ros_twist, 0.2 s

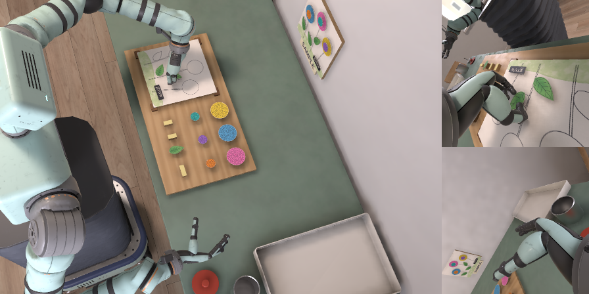R 370 -328 202, 73 68 5, 64 -67 -38, 81, tips 13 -10 103, 18 89 104, 3 90 105. L 478 230 34, 7 5 -100, 55 83 8, 11, tips 14 -22 91, 15 -54 92, 5 -36 58. Base. Camera 181 -541 1465, 22 31 -92, 92 -39 9

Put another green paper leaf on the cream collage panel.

right_twist: {linear: {x: 0.000, y: 0.000, z: 0.000}, angular: {x: 0.00, y: 0.00, z: 0.00}}
right_gripper: {position: 0.081}
right_thumb: {thumb_x: 0.000, thumb_y: 0.000, thumb_z: 0.000}
right_index: {index_x: 0.000, index_y: 0.000, index_z: 0.000}
right_middle: {middle_x: 0.000, middle_y: 0.000, middle_z: 0.000}
left_twist: {linear: {x: 0.001, y: 0.000, z: -0.022}, angular: {x: 0.01, y: -0.03, z: 0.02}}
left_gripper: {position: 0.009}
left_thumb: {thumb_x: 0.000, thumb_y: 0.000, thumb_z: 0.000}
left_index: {index_x: 0.000, index_y: 0.000, index_z: 0.000}
left_middle: {middle_x: 0.000, middle_y: 0.000, middle_z: 0.000}
cmd_vel: {linear: {x: 0.000, y: 0.000}, angular: {z: 0.00}}
